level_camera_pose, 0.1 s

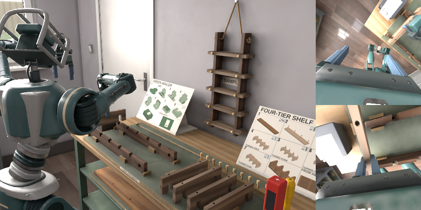R -296 505 1529, 1 100 -1, 61 -1 -79, 15. L -525 287 1535, 0 100 0, 88 0 -48, 110. Base. Camera 643, 0 28 96, 100 0 0
R426626632501600499561499421015 L369572634500600500588500452110 B500500500

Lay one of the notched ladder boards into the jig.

R426628632501600499561499421009
